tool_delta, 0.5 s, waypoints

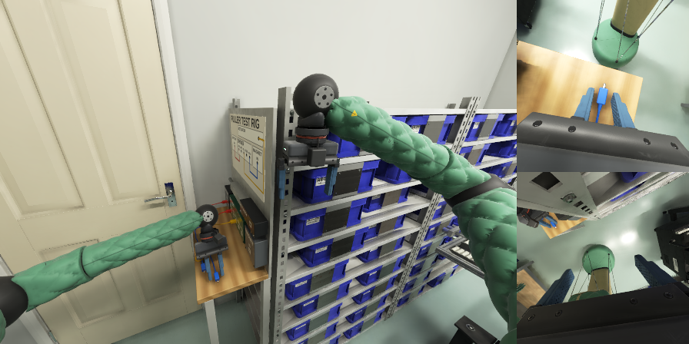R 114 188 377, 0 100 0, 99 0 16, 110. L -153 559 458, 20 87 -45, -90 -1 -43, 32. Camera 1455, 0 34 94, 100 0 0

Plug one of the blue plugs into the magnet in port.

R500500500500500500500 L500500500500500500468
